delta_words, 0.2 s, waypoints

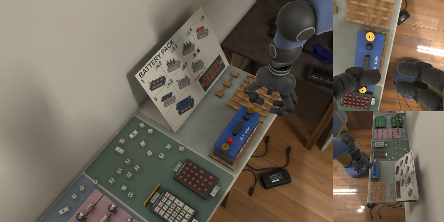R 247 864 566, 0 100 0, 88 0 -48, 22, tips 0 -23 158, 15 22 160, -15 21 160. Base. Camera 1092, -8 83 55, 100 9 0

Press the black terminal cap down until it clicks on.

done
